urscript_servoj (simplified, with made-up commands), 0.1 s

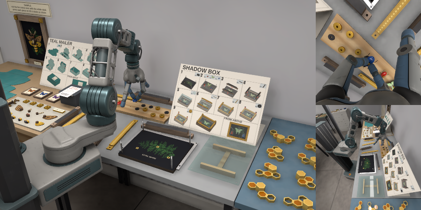R joints 10 -39 25 103 0 52 -76, 568 162 103, 0 0 -100, -25 97 0, 4, tips 0 -11 157, 114 0 146, 0 12 157, -116 0 145. Torso joints 576. Base. Camera -377 -940 846, 62 62 -48, 69 -72 -4
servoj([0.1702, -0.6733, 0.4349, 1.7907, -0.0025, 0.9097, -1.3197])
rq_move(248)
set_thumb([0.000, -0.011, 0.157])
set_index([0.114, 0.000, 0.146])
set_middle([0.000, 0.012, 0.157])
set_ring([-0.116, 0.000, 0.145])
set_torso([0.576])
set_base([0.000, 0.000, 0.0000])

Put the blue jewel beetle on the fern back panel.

servoj([0.2879, -0.6907, 0.3394, 1.9327, -0.0042, 0.8693, -1.4202])
rq_move(255)
set_thumb([0.000, -0.007, 0.155])
set_index([0.114, 0.000, 0.145])
set_middle([0.000, 0.006, 0.154])
set_ring([-0.115, 0.000, 0.145])
set_base([0.000, 0.000, 0.0003])
